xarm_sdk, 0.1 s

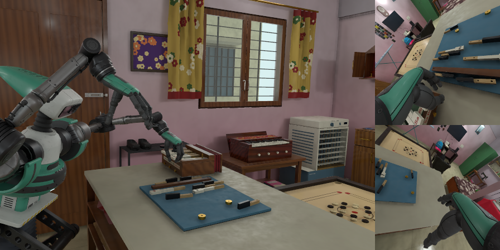R 482 -241 358, 0 0 -100, 100 0 0, 96, tips 15 -12 123, 21 106 124, 4 106 125, -13 107 122, -28 104 102. L 564 317 106, 1 2 -100, -96 27 0, 18, tips 15 -30 125, 24 -64 125, 6 -63 125, -10 -40 66, -21 -39 60. Base. Camera 694 -1095 466, -4 99 -13, 100 5 2
right.set_servo_cartesian([482.1, -240.6, 358.0, -179.9, 0.0, 90.0])
right.set_gripper_position(850)
right.move_thumb(15.0, -12.0, 123.1)
right.move_index(21.1, 105.6, 124.2)
right.move_middle(4.0, 106.3, 125.3)
right.move_ring(-12.5, 106.7, 121.6)
right.move_little(-28.1, 104.4, 102.2)
left.set_servo_cartesian([564.2, 316.6, 105.9, 180.0, 1.2, -105.8])
left.set_gripper_position(161)
left.move_thumb(15.4, -30.3, 124.6)
left.move_index(23.7, -63.8, 125.3)
left.move_middle(6.1, -63.2, 125.1)
left.move_ring(-10.0, -39.7, 66.3)
left.move_little(-21.1, -38.8, 59.7)
base.move(0.0, 0.0, 0.0)

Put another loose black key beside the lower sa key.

right.set_servo_cartesian([482.1, -240.7, 358.3, -179.9, 0.0, 90.0])
left.set_servo_cartesian([564.4, 277.3, 90.4, 180.0, 0.2, -125.8])
left.move_thumb(15.4, -30.4, 124.7)
left.move_index(23.7, -63.9, 125.3)
left.move_middle(6.1, -63.1, 125.2)
left.move_ring(-10.1, -39.8, 66.2)
left.move_little(-20.8, -38.7, 59.8)
base.move(0.1, 0.0, 0.0)
